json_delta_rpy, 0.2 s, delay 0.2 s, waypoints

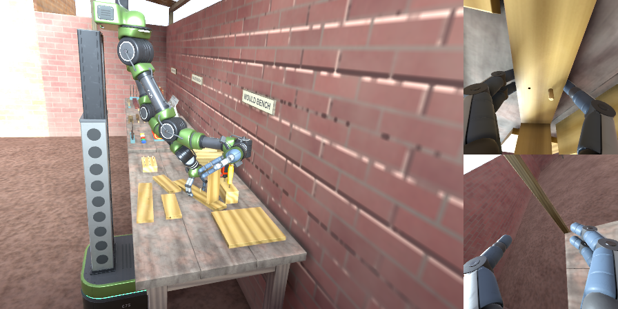R 304 -728 354, -88 -37 -31, -18 84 -51, 94, tips 0 -56 145, 12 55 147, -12 55 146. L 392 -226 18, 6 -17 -98, 92 38 -1, 68, tips 0 42 145, 12 -43 146, -12 -43 146. Base. Camera 13 -1671 745, 35 88 -31, 94 -34 8

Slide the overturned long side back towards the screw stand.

{"right": {"position": {"x": 0.0, "y": 0.6, "z": 0.1}, "rotation": {"roll": -0.2, "pitch": -0.4, "yaw": 0.3}, "thumb": {"thumb_x": 0.0, "thumb_y": 0.5, "thumb_z": -0.4}, "index": {"index_x": 0.0, "index_y": 0.3, "index_z": 0.0}, "middle": {"middle_x": 0.0, "middle_y": 0.1, "middle_z": -0.1}}, "left": {"position": {"x": -2.0, "y": 28.8, "z": -1.0}, "rotation": {"roll": 0.7, "pitch": -0.8, "yaw": 0.0}, "grip": 0.42, "thumb": {"thumb_x": 0.0, "thumb_y": -35.0, "thumb_z": -9.5}, "index": {"index_x": 0.0, "index_y": 32.8, "index_z": -6.0}, "middle": {"middle_x": 0.0, "middle_y": 31.9, "middle_z": -6.0}}, "base": {"forward": 0.1, "left": -0.1, "turn_left": 0.0}}
